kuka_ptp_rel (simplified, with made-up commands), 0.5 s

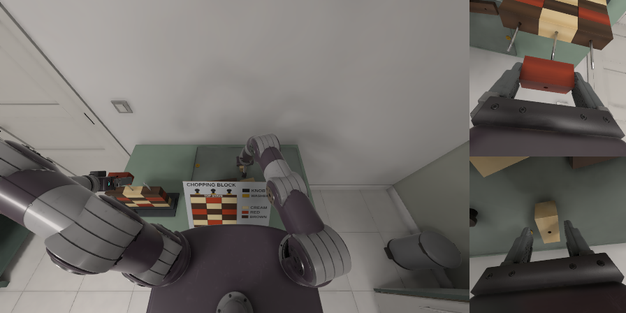R joints -16 91 -12 77 -51 5 60, 592 -53 77, 37 3 -93, -10 100 0, 57. L joints 63 10 47 93 67 34 -120, 343 489 333, 56 -4 -83, 0 100 -5, 86. Torso joints 918. Base. Head 0 54. Camera 15 2 964, 58 0 -81, 0 -100 0

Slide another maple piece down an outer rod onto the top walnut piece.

R: PTP_REL {A1 -0.11, A2 7.51, A3 0.27, A4 -8.81, A5 4.24, A6 0.86, A7 -3.98}
R: GRIP(16.5)
L: PTP_REL {A1 -0.19, A2 2.18, A3 1.64, A4 -2.25, A5 1.75, A6 -1.26, A7 -1.57}
L: GRIP(75.5)
SET_torso({t1 1.6})
